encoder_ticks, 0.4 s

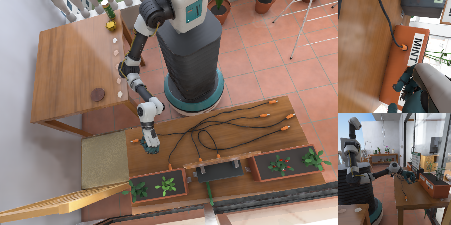R joints 5 44 105 3 -56 -20, 503 -535 81, 20 -78 -59, 94 33 -11, 12, tips 17 28 106, 18 66 108, 6 43 74, -10 41 66, -21 39 59. Torso joints 235. Base. Camera 748 -345 1020, -36 1 -93, 46 87 -17
2103,2551,3245,2084,1408,1818,12,17,28,106,18,66,108,6,43,74,-10,41,66,-21,39,59,235,0,0,2048

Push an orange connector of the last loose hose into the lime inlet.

2082,2537,3242,1950,1302,2024,12,17,28,106,18,66,108,6,44,74,-10,41,66,-21,39,59,235,0,0,2048
